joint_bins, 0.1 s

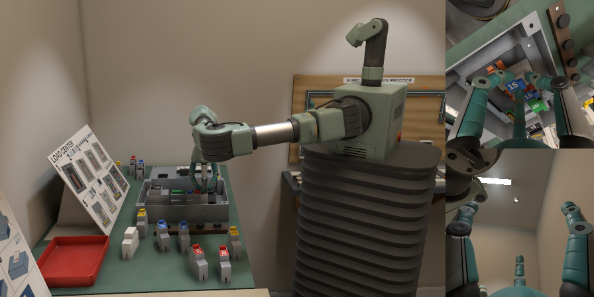R joints -19 20 -11 136 -151 -77 -24, 205 -203 345, -1 15 99, 90 -43 7, 142, tips 0 -82 147, 71 41 147, -71 41 147. L joints 79 50 -81 102 -142 126 135, 469 304 96, -10 12 -99, -61 78 16, 22, tips 0 18 145, 17 -10 146, -17 -10 146. Torso joints 386. Base. Camera -259 1302 604, 52 -80 -29, -84 -55 1

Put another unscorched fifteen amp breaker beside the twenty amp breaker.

128 128 128 128 128 128 128 255 128 128 128 128 128 128 128 128 128 128 128 128 128 128 128 128 38 128 131 129 133 126 130 124 126 130 128 128 128 128
